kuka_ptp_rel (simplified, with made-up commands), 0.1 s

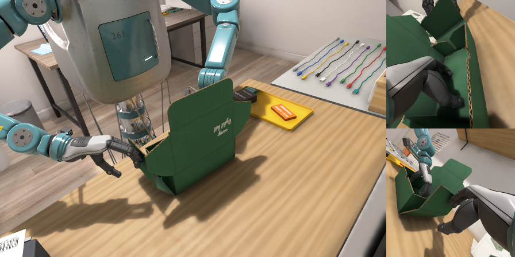R joints 7 73 -35 109 7 10 51, 449 -284 102, 45 36 -82, 63 52 58, 59, tips 15 10 125, 21 84 125, 4 84 125. L joints 81 5 -114 69 84 -24 0, 492 -74 17, 1 -1 -100, -38 92 -1, 66, tips 14 -6 124, 21 -87 125, 4 -88 125. Torso joints 350. Base. Camera 901 -465 537, -59 54 -60, 72 69 -8

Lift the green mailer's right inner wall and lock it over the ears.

R: PTP_REL {A1 4.33, A2 -0.46, A3 -4.29, A4 -0.25, A5 -1.71, A6 0.13, A7 1.67}
R: GRIP(61.2)
R: SET_index({index_x 0.0, index_y 1.4, index_z 0.0})
L: PTP_REL {A1 0.03, A2 0.02, A3 -0.03, A4 0.08, A5 -0.10, A6 0.02, A7 0.14}
L: GRIP(50.8)
